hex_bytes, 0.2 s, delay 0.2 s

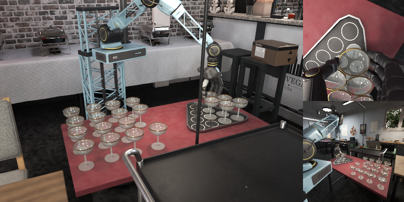R 357 571 1462, 0 100 0, 77 0 64, 80, tips 0 -50 176, 30 43 178, 0 54 178, -30 45 178. Base. Camera 689, 0 39 92, 100 1 0

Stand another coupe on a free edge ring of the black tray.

8008008008008008005FE800800800800800800800800800800800800800800800
